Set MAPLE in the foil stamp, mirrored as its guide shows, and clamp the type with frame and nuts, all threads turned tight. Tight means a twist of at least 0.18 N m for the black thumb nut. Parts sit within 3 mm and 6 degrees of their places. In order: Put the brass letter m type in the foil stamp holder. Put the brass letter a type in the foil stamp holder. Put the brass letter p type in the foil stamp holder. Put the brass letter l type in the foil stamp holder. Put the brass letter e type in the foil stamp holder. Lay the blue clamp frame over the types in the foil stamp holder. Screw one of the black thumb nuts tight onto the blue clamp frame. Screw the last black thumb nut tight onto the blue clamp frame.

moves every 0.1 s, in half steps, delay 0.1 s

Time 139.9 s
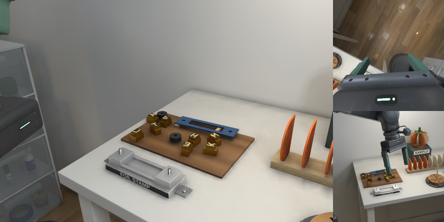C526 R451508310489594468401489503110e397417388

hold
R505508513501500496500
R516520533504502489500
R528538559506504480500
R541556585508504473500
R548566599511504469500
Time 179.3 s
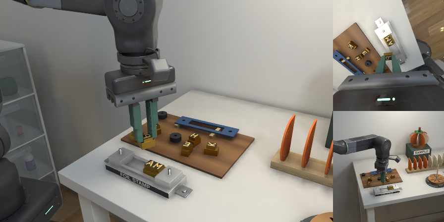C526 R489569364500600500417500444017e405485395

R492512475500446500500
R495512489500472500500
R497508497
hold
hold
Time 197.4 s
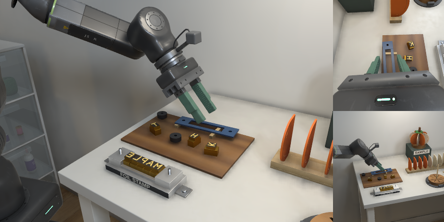C526 R522574396553578467447500415048e410487406

hold
R500514500500498498500
R500528500
R500534500
R500528498
R500516498
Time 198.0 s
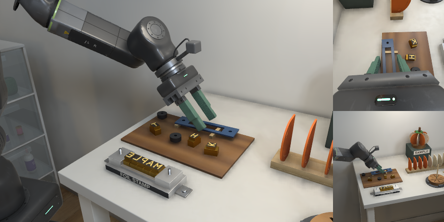C526 R522580396554577467448500415048e413487406

hold
R498500500
R498498500500500500460
R498498500500500500460
R498498500500500500460
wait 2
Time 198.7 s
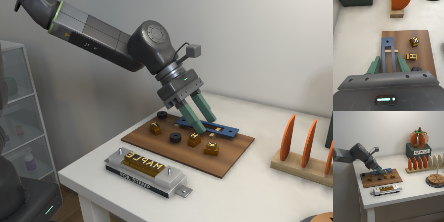C526 R522581396554577467448500415042e414488406

R500500498500500500463
hold
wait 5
R498480499
R497460497
R487448489
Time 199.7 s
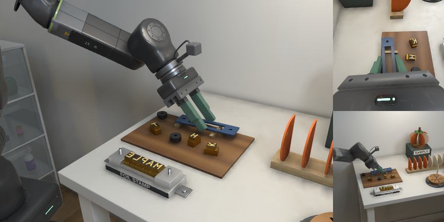C526 R522579396554577467448500415037e413487406

R475452473500502500500
R453470448500504500500
R433488426500506500500
R422496416500506500500
R422498414500506500500
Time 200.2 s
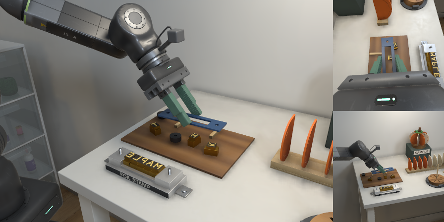C526 R511571383553577466445500416037e401484402

R425500419498506500500
R433502426498506500500
R453508448
R472512470500502500500
R489512488
